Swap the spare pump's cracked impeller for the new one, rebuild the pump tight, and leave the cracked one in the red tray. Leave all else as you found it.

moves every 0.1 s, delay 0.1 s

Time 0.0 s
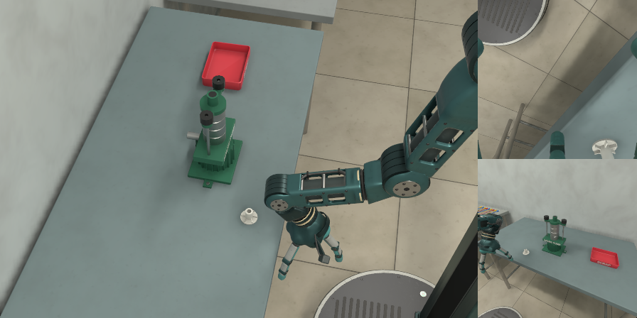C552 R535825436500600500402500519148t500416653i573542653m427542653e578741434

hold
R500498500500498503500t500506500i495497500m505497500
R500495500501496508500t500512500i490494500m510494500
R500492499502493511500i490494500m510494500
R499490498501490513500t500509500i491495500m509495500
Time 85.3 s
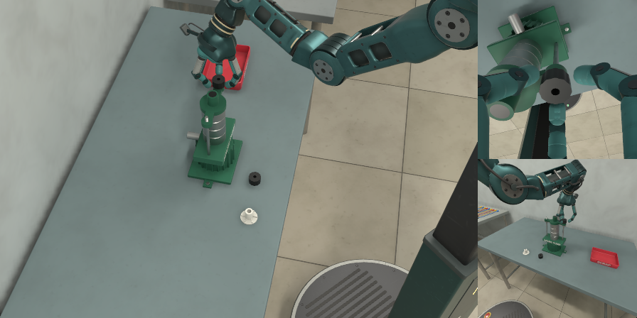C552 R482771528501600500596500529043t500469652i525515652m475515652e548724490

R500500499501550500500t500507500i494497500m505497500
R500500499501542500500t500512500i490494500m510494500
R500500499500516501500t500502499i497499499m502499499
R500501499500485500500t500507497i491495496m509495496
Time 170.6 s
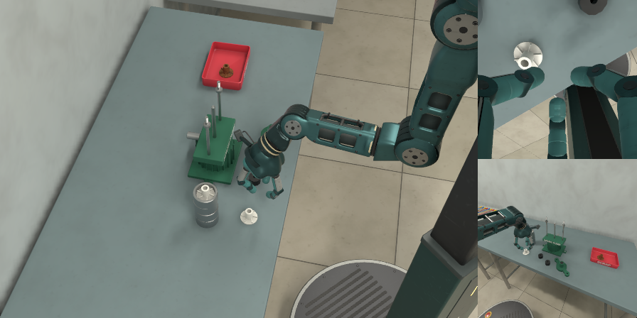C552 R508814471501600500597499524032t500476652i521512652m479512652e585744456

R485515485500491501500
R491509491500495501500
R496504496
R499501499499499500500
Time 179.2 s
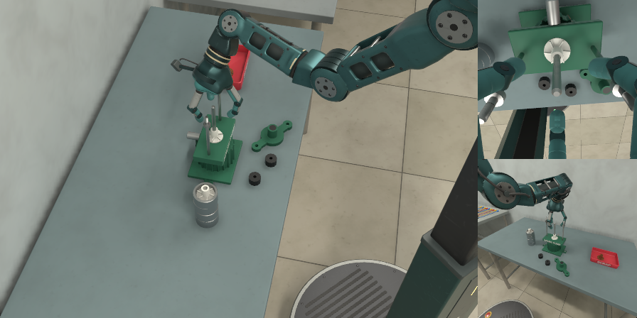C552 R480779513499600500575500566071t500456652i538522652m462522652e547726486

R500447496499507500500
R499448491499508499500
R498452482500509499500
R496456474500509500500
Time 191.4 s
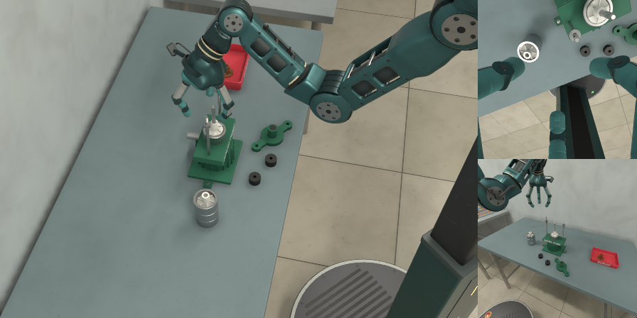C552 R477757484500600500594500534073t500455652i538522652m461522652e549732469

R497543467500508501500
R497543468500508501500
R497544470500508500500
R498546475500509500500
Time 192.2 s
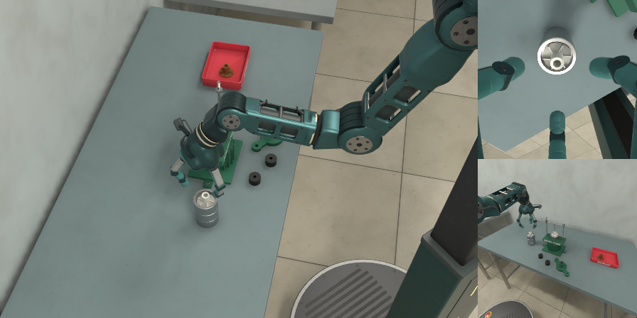C552 R475797465500600500599500511073t500455652i538522652m461522652e558738459

R500511501
R500503500
R500500500500500500500
hold
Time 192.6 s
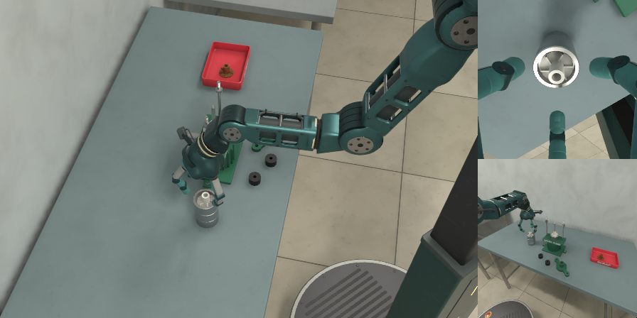C552 R475801465500600500600500509073t500455652i538522652m461522652e558738459

R500500500
R500506499
R500513499
R500521499
R500525499t500502500i499499500m502499500
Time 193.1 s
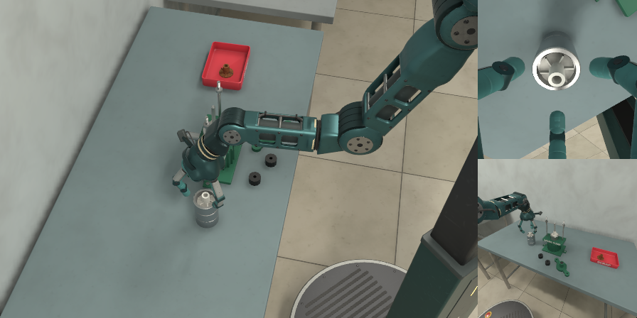C552 R475805465500600500600500509073t500455652i538522652m461522652e557737459

R500521500t500505499i494496499m507496499
R500513500t500502500i499499500m502499500
R500506500t500506499i492496499m508496499
Rt500499501i502501501m498501501
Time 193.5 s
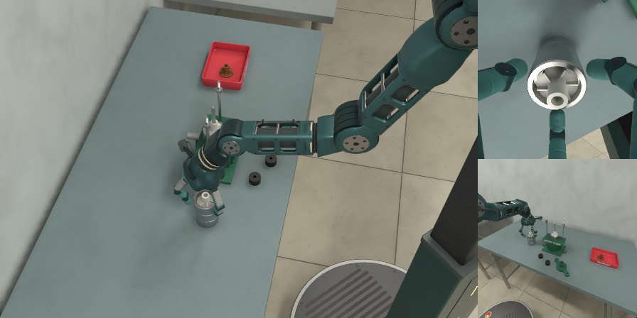C552 R475813465500600500600500509065t500458652i535520651m465520652e556737459

hold
Rt500501501i499500501m501499501
R500501500t500506500i496498500m504498500
Rt500505500
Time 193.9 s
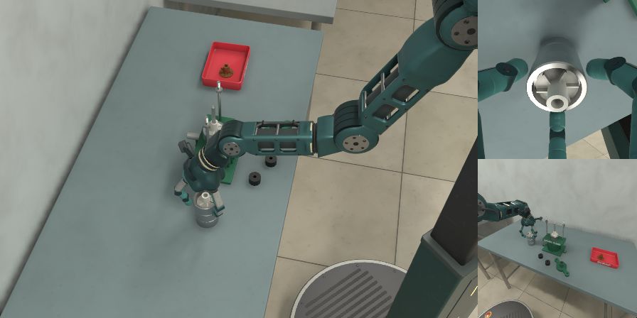C552 R475813465500600500600500509064t500459653i535520652m465520653e556737459

Rt500505500i496498500m505497500
Rt500501500i500500501m505497500
Rt500505498i494497498m506496498
Rt500514496i483490494m516491494
Rt500522492i473484488m525485488
Rt500523492i472484488m527485487
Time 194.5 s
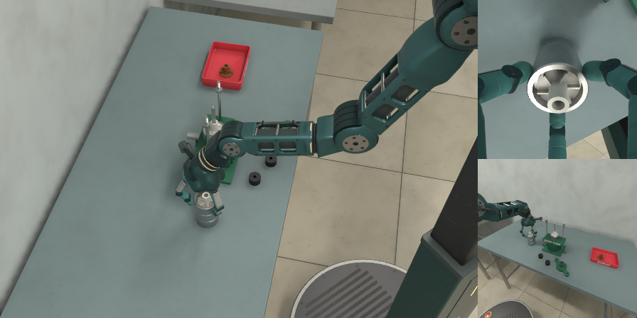C552 R475813465500600500600500509054t500465652i531518652m470517652e555737459

Ri473484488
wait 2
Rt500521492
R500498500
R500492500500499500500
R500483500500497500500
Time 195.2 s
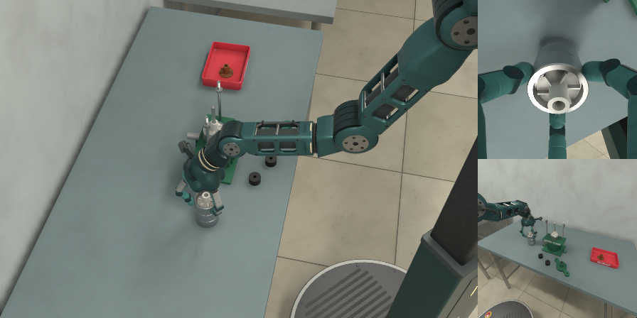C552 R475813465500600500600500509054t500465652i531518652m470517652e556737459

R500469500500494500500
R500457500500492500500
R501451500500491500500
R501449501500490499500
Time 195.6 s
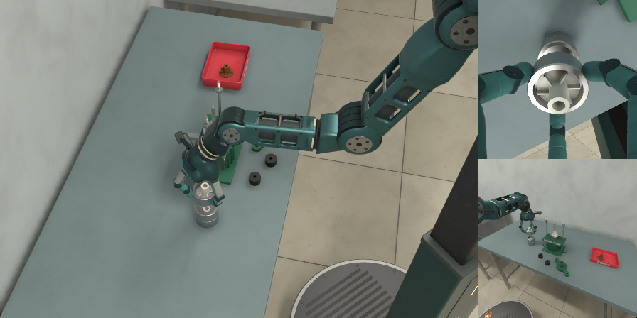C552 R475798464499600500598501518054t500465652i531518652m470517652e558738459

R500448503500489499500
R500448506500489500500
R501449512500488500500
R501452520500487499500
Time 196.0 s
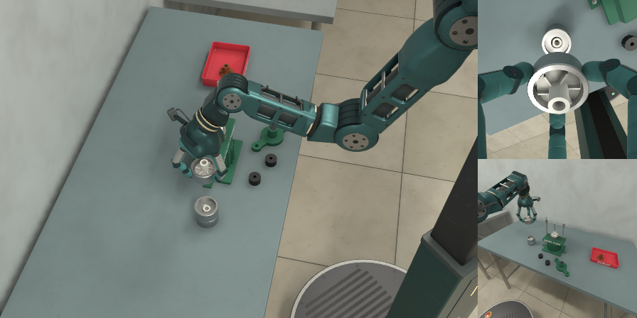C552 R475776466499600500594501534054t500465652i531518652m470517652e554736462

R502460531500487499500
R503469540500487499500
R504480547500487499500
R505490550500488499500
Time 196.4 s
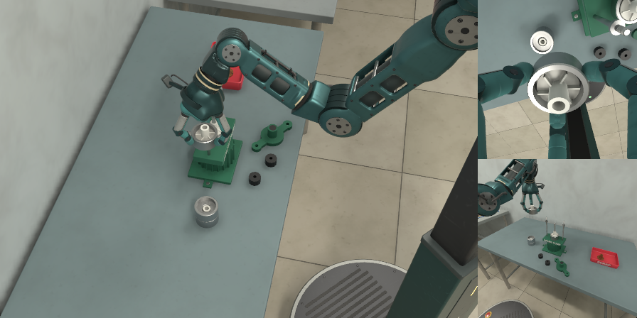C552 R476761478499600501587500550054t500465652i531518652m470517652e548732468

R505498552499489500500
R505503551500490500500
R505510548500490500500
R504516541500489500500
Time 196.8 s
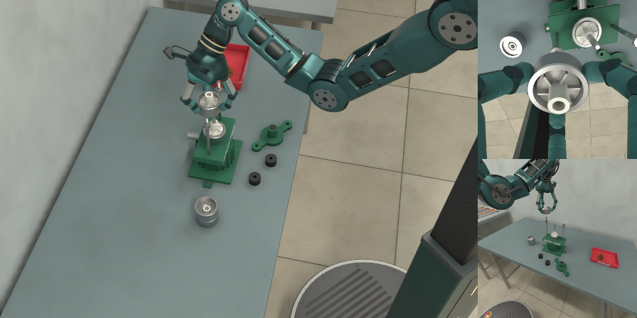C552 R478760503500600500576500565054t500465652i531518652m470517652e544725484

R502518527500491500500
R501515512501495500500
R501509503501498500500
hold
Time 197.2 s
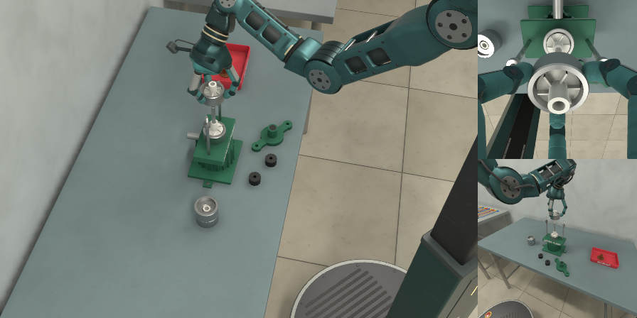C552 R479767513500600500568500573053t500465652i531518652m470517652e544723488

hold
hold
R499506500m527486488
R499514500m527486488
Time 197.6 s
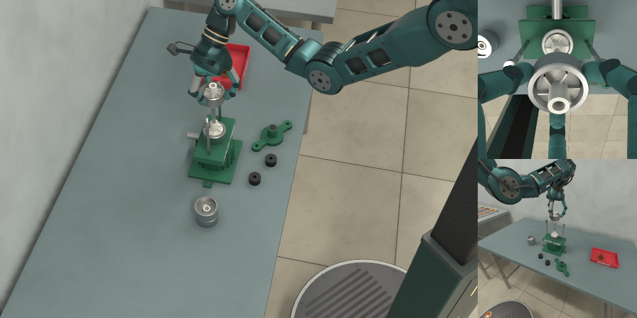C552 R479767513500600500568500573053t500465652i531518652m470517652e544723488

R499519499m527486488
R500521499m527486488
R500518499m527486488
R500514500m527486488
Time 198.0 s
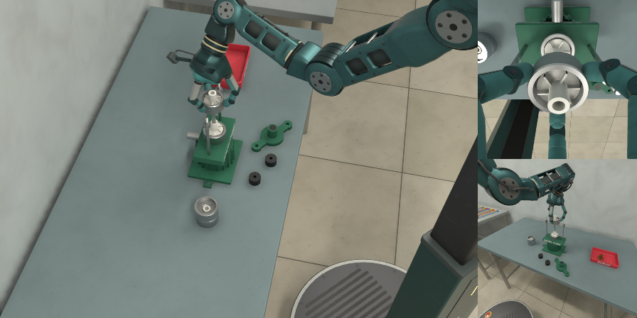C552 R479776512500600500568500573053t500465652i531518652m470517652e544724487

R500514500m527486488
R501517500m527486488
R501524500m527486488
R501528500m527486488
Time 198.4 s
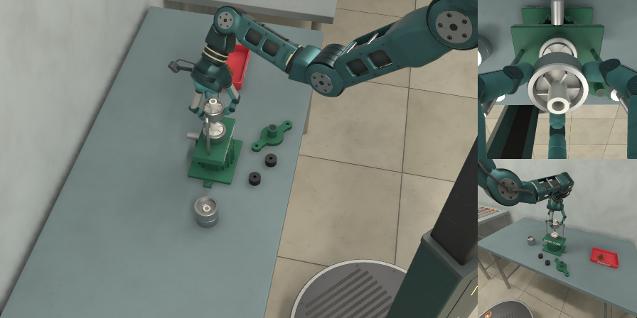C552 R479783513500600500568500573053t500465652i531518652m470517652e545724487

R501525500m527486488
R501518500m527486488
R500513500m527486488
R500510500t500516495i479488492m521490492
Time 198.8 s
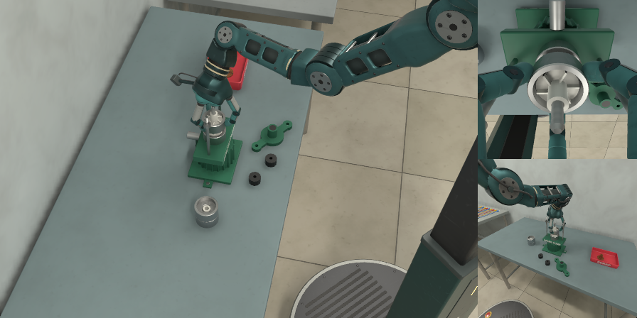C552 R479793512500600500568500573053t500465652i531518652m470517652e544723488

R500506500t500505499i493496498m507496498
Rt500499500i501500500m499500500
Rt500499500
Rt500499500i501501500m499501500
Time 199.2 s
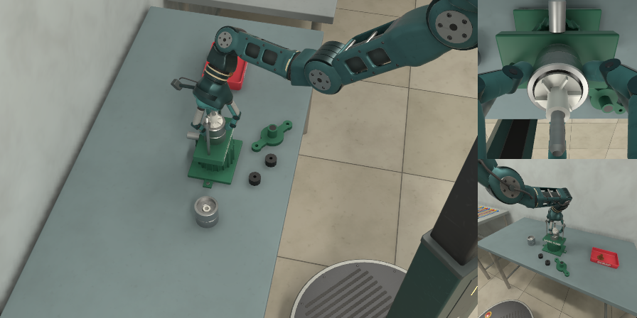C552 R479796513500600500568500573059t500463652i533519652m468519652e544723488

Rt500498500i502501500m498501500
Rt500495500i505503500m494503500
Rt500492500i506504500m493504500
Rt500494500i504503500
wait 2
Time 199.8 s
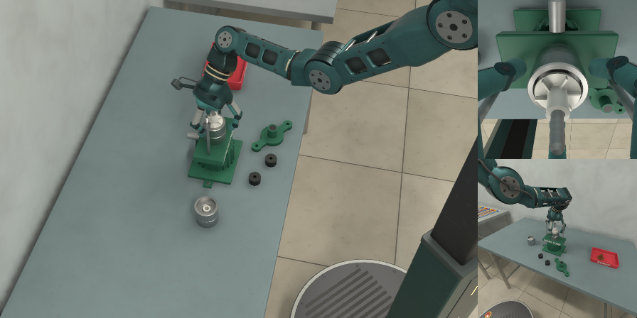C552 R479796513500600500568500573072t500455652i538522652m461522652e544723488

hold
R500492500500501500500
R500481500500502500500
R500466500500505500500
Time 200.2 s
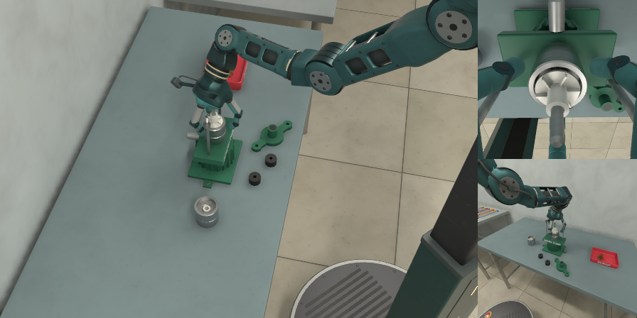C552 R479792513500600500569500572073t500455652i539522652m461523652e545724487

R501455499500507500500
R500448495500508500500
R499447490500508499500
R498448484500508499500
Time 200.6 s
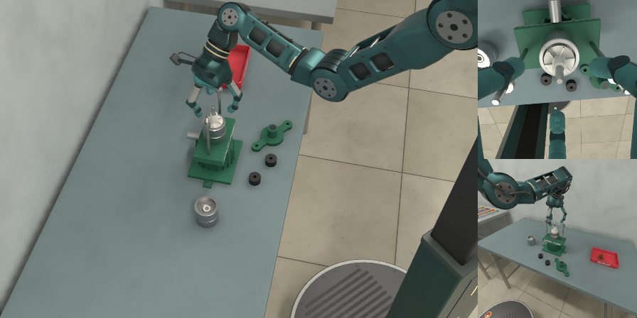C552 R479770511499600501577500564073t500455652i539522652m461523652e546726485

R498449481499508500500
R498449479499508500500
R497452478500509499500
R497469475500509499500
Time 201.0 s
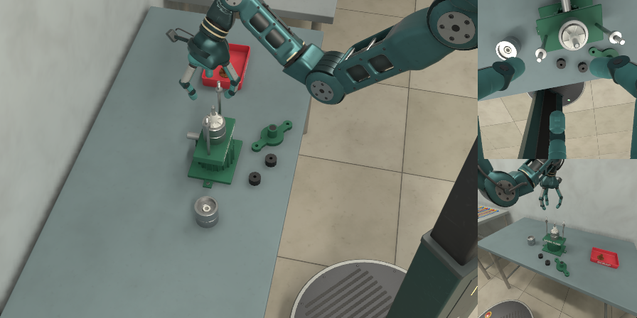C552 R478748502500600501584500554073t500455652i539522652m461523652e542725482

R497491472499509500500
R497517470500509500500
R497537470500509500500
R498546470500509500500
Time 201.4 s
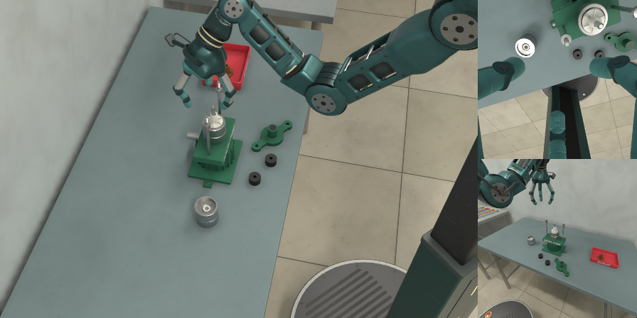C552 R477753489500600500591500542073t500455652i539522652m461523652e545729474

R498547470500508500500
R497546470500508500500
R497546471500508500500
R497546470500508501500
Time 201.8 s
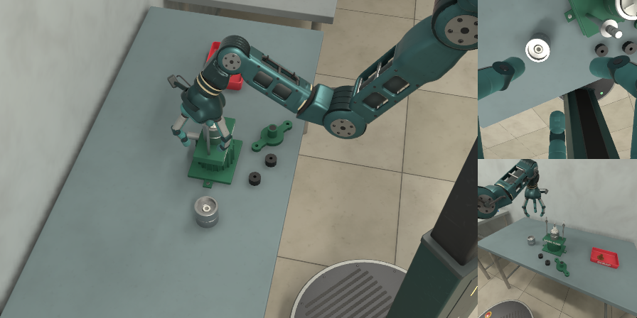C552 R476774476501600500595499530073t500455652i539522652m461523652e553735465

R497546471500508501500
R498548477500508501500
R499551484500508501500
R499551492500508501500
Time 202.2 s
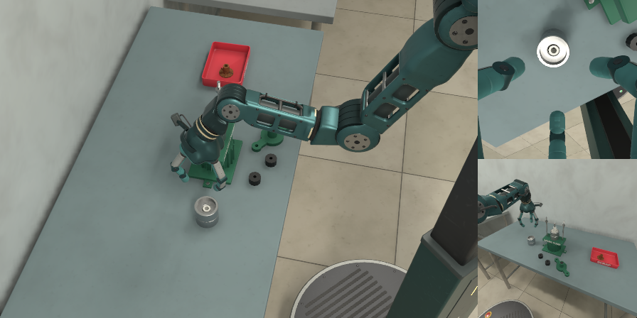C552 R475792466500600500598500520073t500455652i539522652m461523652e557737460

R500549497500508500500
R500538500500506500500
R500524501500504501500
R500511500
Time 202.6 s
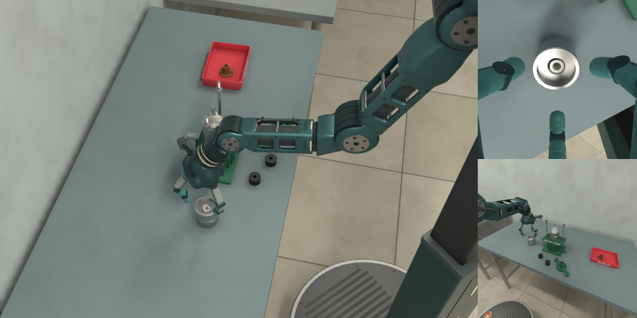C552 R475812465501600500600499509073t500455652i539522652m461523652e556737459

hold
hold
hold
R500508500
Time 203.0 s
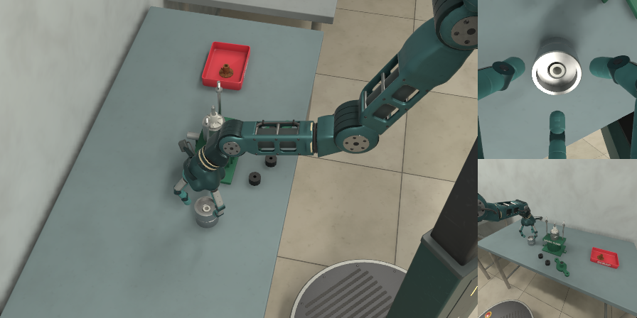C552 R475813465500600500600500509073t500455652i539522652m461523652e556737459

R500518499
R499527499
R499533500t500502500i498499500m502499500
R500527500t500505499i493496499m507496499
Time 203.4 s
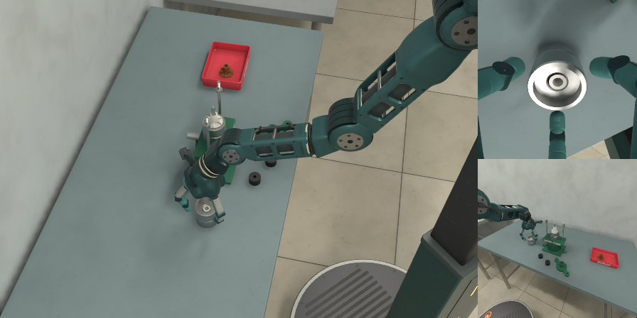C552 R475824465500600500600500509073t500455652i538522652m461522652e550734460

R500517501t500502500i498499500m502499500
R500508501t500506499i492496499m508495499
R501502500t500499501i502501501m498501501
hold
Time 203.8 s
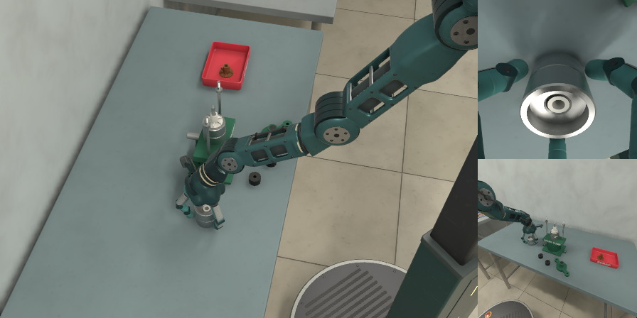C552 R475828465500600500600500509061t500460652i533519652m467519652e546732460

Rt500501501i499499501m499501501
R500500500t500505500i496498500
R500501500m501500500
Rt500506500i495497500
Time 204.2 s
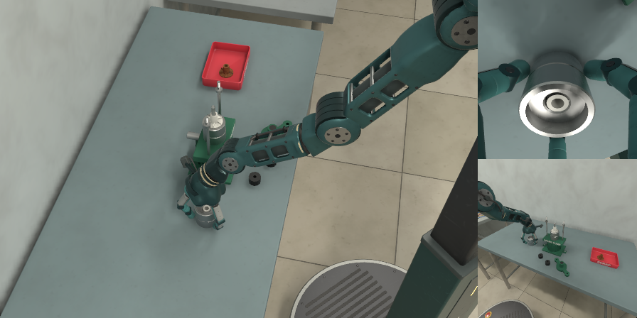C552 R475828465500600500600500509061t500462653i532519653m465520653e546732460

Rt500504499i495497499m505497499
Rt500512497i485491495m516491495
Rt500519493i476486489m526485490
Rt500522492i473484487m527484488
hold
